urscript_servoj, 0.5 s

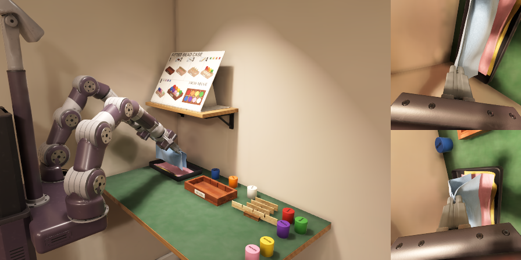R joints -31 23 33 65 -50 28 -20, 611 53 155, 69 0 -72, -72 0 -69, 3. L joints 5 27 -4 113 -64 -3 150, 600 227 176, 72 2 -69, -69 0 -72, 2. Torso joints 560. Base. Camera -219 -1086 613, 62 75 -24, 77 -64 0
servoj([-0.5496, 0.4064, 0.5749, 1.1372, -0.8712, 0.4962, -0.3489]) # right
rq_move(247) # right
servoj([0.0877, 0.4629, -0.0698, 1.9640, -1.1154, -0.0515, 2.6222]) # left
rq_move(249) # left
set_torso([0.560])
set_base([0.000, 0.000, 0.0000])

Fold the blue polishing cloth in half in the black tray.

servoj([-0.5138, 0.6965, 0.4419, 0.8969, -0.8396, 0.5015, -0.4300]) # right
rq_move(255) # right
servoj([0.1249, 0.7103, -0.1473, 1.7266, -1.5675, -0.0914, 3.0515]) # left
rq_move(255) # left
set_torso([0.570])
